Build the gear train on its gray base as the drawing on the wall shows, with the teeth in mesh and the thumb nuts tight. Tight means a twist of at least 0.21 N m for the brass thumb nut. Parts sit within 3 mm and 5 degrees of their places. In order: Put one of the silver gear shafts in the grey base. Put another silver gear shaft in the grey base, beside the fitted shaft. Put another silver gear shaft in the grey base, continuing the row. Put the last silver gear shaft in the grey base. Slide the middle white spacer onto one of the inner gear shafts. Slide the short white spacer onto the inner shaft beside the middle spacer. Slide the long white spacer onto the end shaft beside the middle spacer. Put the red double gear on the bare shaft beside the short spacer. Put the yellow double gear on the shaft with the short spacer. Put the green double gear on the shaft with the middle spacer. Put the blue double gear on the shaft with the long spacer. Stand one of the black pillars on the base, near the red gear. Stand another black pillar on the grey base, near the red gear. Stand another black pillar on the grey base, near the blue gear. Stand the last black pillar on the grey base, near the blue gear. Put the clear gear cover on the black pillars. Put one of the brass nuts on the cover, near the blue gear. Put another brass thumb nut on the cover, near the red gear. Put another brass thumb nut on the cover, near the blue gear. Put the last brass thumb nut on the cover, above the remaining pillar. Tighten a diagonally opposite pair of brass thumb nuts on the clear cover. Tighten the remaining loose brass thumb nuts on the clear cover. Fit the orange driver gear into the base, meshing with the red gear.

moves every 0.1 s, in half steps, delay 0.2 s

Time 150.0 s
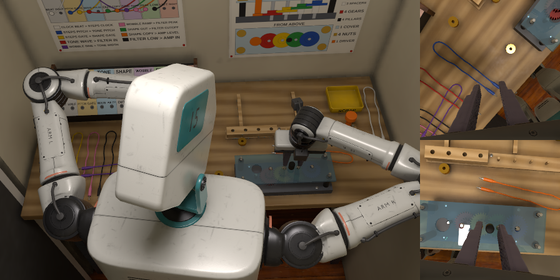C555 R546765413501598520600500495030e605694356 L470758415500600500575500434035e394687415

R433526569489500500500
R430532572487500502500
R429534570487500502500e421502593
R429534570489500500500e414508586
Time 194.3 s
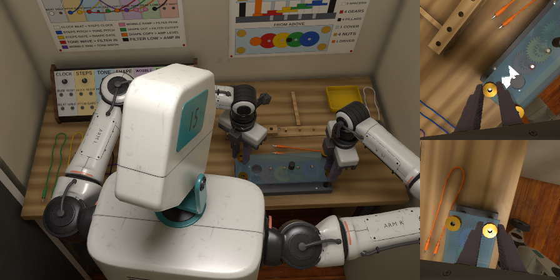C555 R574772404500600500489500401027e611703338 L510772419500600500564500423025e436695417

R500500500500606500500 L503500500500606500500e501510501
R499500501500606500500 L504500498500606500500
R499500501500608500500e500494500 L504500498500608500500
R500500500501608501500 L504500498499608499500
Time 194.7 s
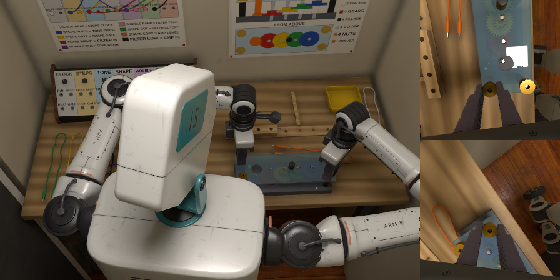C555 R574772404500600500419500441027e611704339 L510772419500600500487500401025e435698418

R500500500501608501500 L503500497499608499500e499508501
R500500500500608500500 L503500497499608499500
R500500500500608500500 L503500497499608499500
R501500501500608500500 L503500497499608499500e503504500
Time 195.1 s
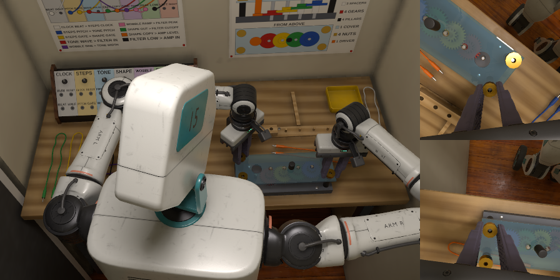C555 R573772404500600500402500520027e611703338 L510772419500600500418500443025e435701418

R501500501500608500500e500494500 L501500496500608500500
R501500501500608500500 L501500496500608500500
R501500501500608500500 L501500496497608500500
R501500501500608500510 L501500496499608501511
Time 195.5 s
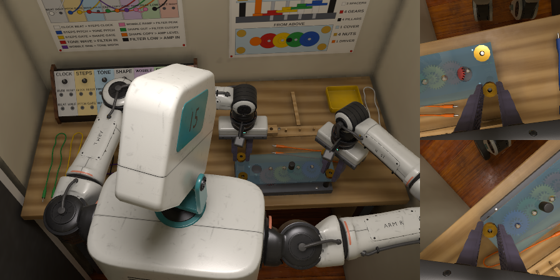C555 R573772404500600500449500586027e611703339 L510772419500600500403500522025e435702418

R501500501500608500500 L500500497500608500500e500502500
R501500501500592500500 L498500496499594499500
R501500501500514500500e500496500 L498500496499516501500
R500500500500434500500 L499500499499434501500
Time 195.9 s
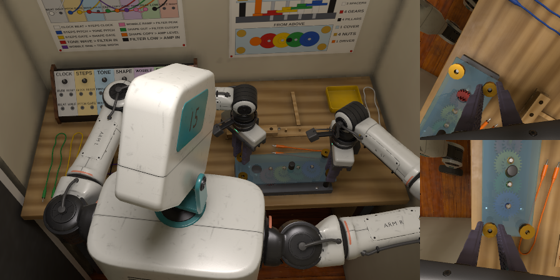C555 R574772404500600500525500597037e611703339 L511772419500600500447500585033e435703418

R499500499500398500500 L500500500500398500500
R499502499500392500500 L500500500500392500500e499490499
R500500500500392500500e500494497 L500500500500392500500
R500498500500392500500 L501500501500392500500
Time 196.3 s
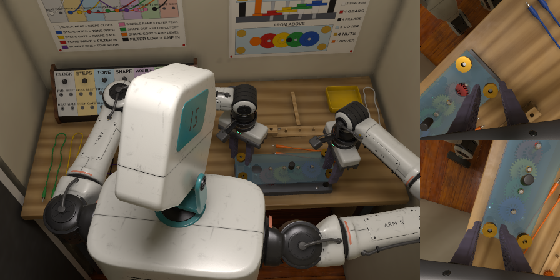C555 R573772404500600500461500592037e611703339 L510772419500600500407500536036e435702418

R500498500500392500500 L500498500500392500500
R501502499500394500500 L500500500500392500500
R500500500501394501500 L500500500500392500500e499488499
R500500500500392500500 L500500500500394500500
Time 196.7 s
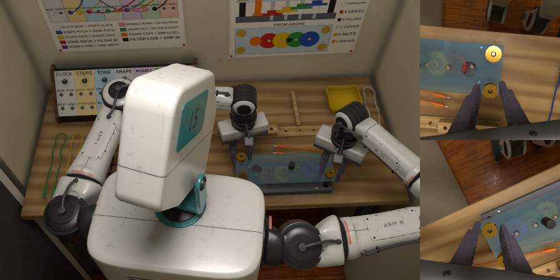C555 R574772404500600500406500533037e611703339 L511772419500600500411500455036e435701418

R500500500500392500500 L500500500500394500500
R500500500500392500500e500496500 L500500500499392501500e503490497
R500500500500392500500 L500500500499392501500
R500500500500392500500 L500500500500392500500
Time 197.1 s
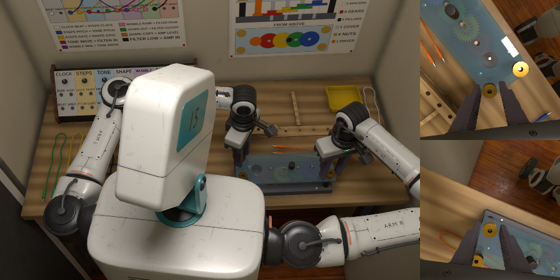C555 R574772404500600500412500453037e611703338 L511772419500600500473500404036e435699418

R500500500500394500500 L500500500500392500500e500486497
R500500500500394500500 L500500500500392500500
R500500500500392500500 L500500500500394500500
R500500500500392500500e499496501 L500500500500394500500e503488497
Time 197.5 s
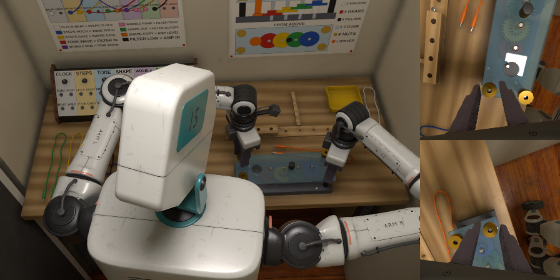C555 R573772404500600500476500403037e611703339 L511772419500600500554500416036e436696417

R500500500500392500500 L500500500500392500500
R500500500500392500500 L500500500500392500500e501484496
R500500500499394499500 L500500500499392499500
R500500500500394500463 L500498500500392500464e503482494
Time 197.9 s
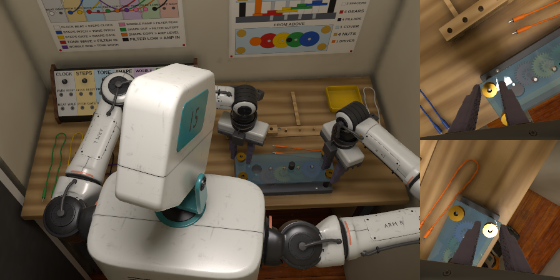C555 R573772404500600500556500417037e611703339 L510772419500600501598500483036e436693416

R500500500500392500500 L499500501500394500500
R500500500500400500500 L501500499500402500500e503484494
R500500500499438499500 L500500500500438500500
hold
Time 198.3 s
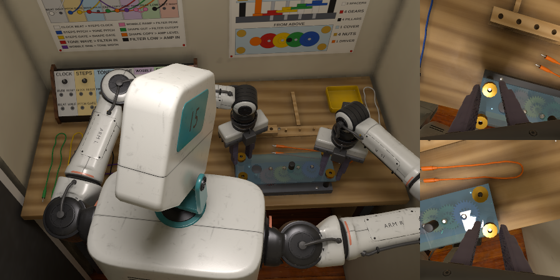C555 R573772404500600500598500482037e611704339 L510772419499600500581500559036e437690415

R500500500500498500500
L500500500500500500500
R500500500500500500500
hold
hold
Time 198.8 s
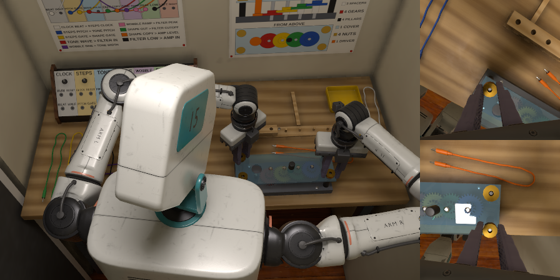C555 R573772404500600499600500492027e611704339 L511772419499600500575500566025e437689415

R500500500500546500500 L500500500500546500500
R500500500500592500500e500494500 L500500500500592500500e493512504
R500500500500606500500 L500500500499606499500
R500500500500608500500 L500500500499608499500
R500500500500608500500 L500500500500608500500e496514504
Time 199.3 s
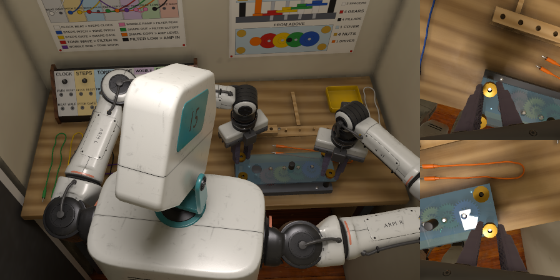C555 R573772404500600499586500449027e611703339 L510772419500600500596500527025e437692416

R500500500500608500500 L501500501500608500500
R500500500500608500500 L501500501500608500500e497512503
R500500500500608500500 L503500500500608500500
R500500500500606500500e499496501 L503500500500606500500
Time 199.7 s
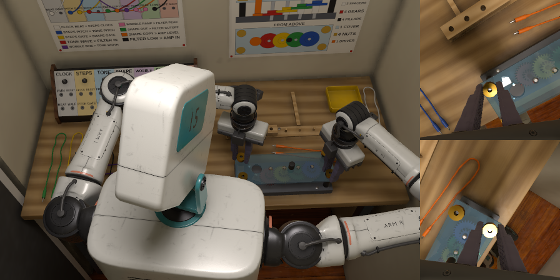C555 R574772404500600500520500402027e611704339 L510772419500600500584500446025e436695417

R500500500500606500500 L503500500499606499500
R500500500500608500500 L503500500499608499500e499508501
R500500500500608500500 L503500500500608500500
R500500500500608500500e499496501 L504500498500608500500
